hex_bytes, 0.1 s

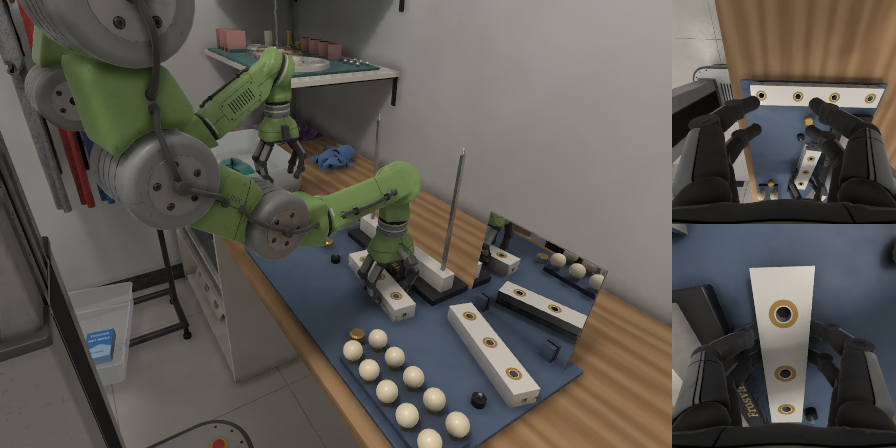R 123 577 724, 1 100 -1, -92 1 -39, 42, tips 18 -29 145, 18 30 146, -18 30 146, -18 -29 145. L -132 417 980, 1 100 0, 85 0 52, 54, tips 18 35 147, 18 -35 147, -18 -36 147, -18 35 146. Base. Camera 1391, 1 50 87, 100 -2 0

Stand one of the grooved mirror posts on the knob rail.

8008017AF800800800C83800800800800800800800800800800800800800800800800800800921800800800800800800800800800800800800800800800
